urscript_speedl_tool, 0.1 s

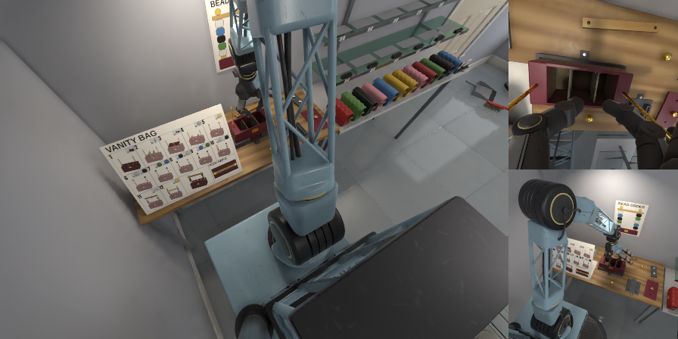R -2 646 680, 11 99 8, 81 -13 57, 27, tips 0 -27 176, 30 123 158, 0 24 178, -30 123 158. Camera 799, 0 86 51, 100 0 0

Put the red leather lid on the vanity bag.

speedl(in_tool([-0.057, 0.030, -0.135, -0.10, 0.04, -0.61]), a=5)
rq_move(208)
set_thumb([0.000, 0.000, 0.000])
set_index([0.000, 0.000, 0.000])
set_middle([0.000, 0.000, 0.000])
set_ring([0.000, 0.000, 0.000])
